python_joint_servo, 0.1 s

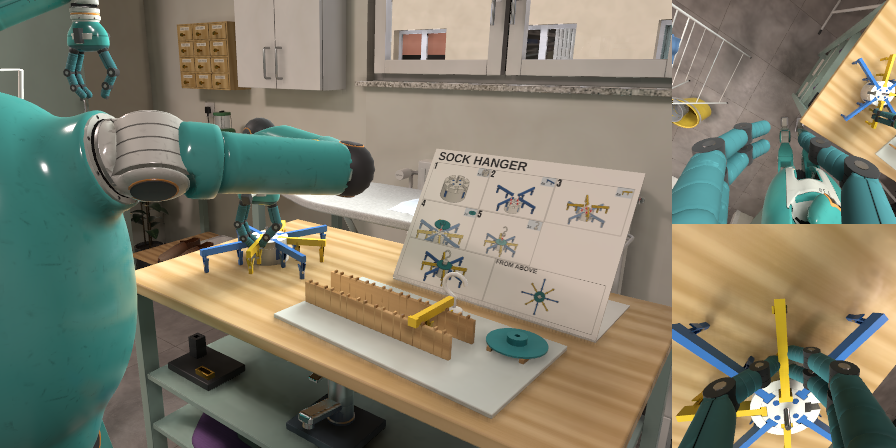R joints 63 65 -48 106 -96 93 142, 446 -250 70, 1 7 -100, 1 100 7, 4, tips 0 -11 145, 12 10 146, -12 10 146. L joints 119 47 -69 67 -71 113 -38, 491 128 387, 0 0 -100, 0 -100 0, 30, tips 0 24 146, 12 -23 147, -12 -23 147. Torso joints 483. Base. Camera -675 -609 453, 95 15 -28, 16 -99 0
right.servo_j([1.094, 1.131, -0.843, 1.849, -1.671, 1.615, 2.481])
right.gripper.move(0.004)
right.move_thumb(0.000, -0.011, 0.145)
right.move_index(0.012, 0.010, 0.146)
right.move_middle(-0.012, 0.010, 0.146)
left.servo_j([2.077, 0.826, -1.199, 1.170, -1.232, 1.980, -0.670])
left.gripper.move(0.030)
left.move_thumb(0.000, 0.024, 0.146)
left.move_index(0.012, -0.023, 0.147)
left.move_middle(-0.012, -0.023, 0.147)
torso.move(0.483)
base.move(0.000, 0.000, 0.000)

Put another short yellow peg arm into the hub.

right.servo_j([1.080, 1.126, -0.850, 1.846, -1.686, 1.600, 2.478])
right.gripper.move(0.000)
right.move_thumb(0.000, 0.012, 0.132)
right.move_index(0.012, -0.008, 0.137)
right.move_middle(-0.012, -0.009, 0.137)
left.gripper.move(0.029)
